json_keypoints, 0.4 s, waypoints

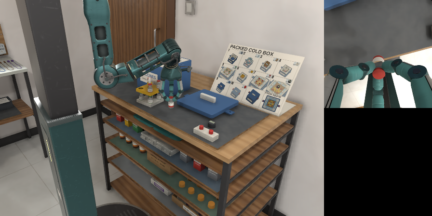R 355 -34 979, 0 -1 -100, -61 -79 1, 14, tips 0 -14 152, 14 8 151, -14 8 152. Base. Camera -265 -881 1438, 50 75 -44, 83 -56 0
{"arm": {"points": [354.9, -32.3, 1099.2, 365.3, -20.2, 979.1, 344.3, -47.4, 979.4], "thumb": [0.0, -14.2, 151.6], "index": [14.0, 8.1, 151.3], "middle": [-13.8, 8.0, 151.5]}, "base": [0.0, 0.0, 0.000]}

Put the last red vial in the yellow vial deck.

{"arm": {"points": [314.4, 123.4, 1136.3, 319.9, 131.5, 1016.3, 308.7, 114.5, 1016.3], "thumb": [0.0, -2.4, 145.4], "index": [-1.0, -0.3, 143.1], "middle": [1.2, -0.5, 143.2]}, "base": [-0.1, 0.0, 0.000]}
